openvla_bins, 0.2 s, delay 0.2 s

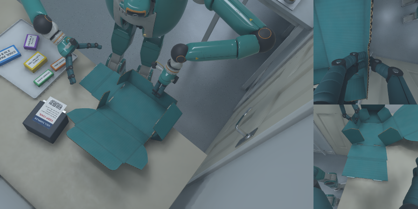R -285 -162 1186, 66 63 41, -45 77 -46, 126, tips 0 -102 126, 12 102 129, -12 102 129. L 8 -50 1215, -34 60 73, 52 -53 67, 0, tips 0 9 145, 12 -6 146, -12 -5 146. Base. Camera 1963, 17 -42 -89

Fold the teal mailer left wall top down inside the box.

128 128 128 128 128 128 255 128 128 128 128 128 128 128 128 128 128 128 128 128 128 128 0 128 128 128 128 128 128 128 128 128 128 128 128
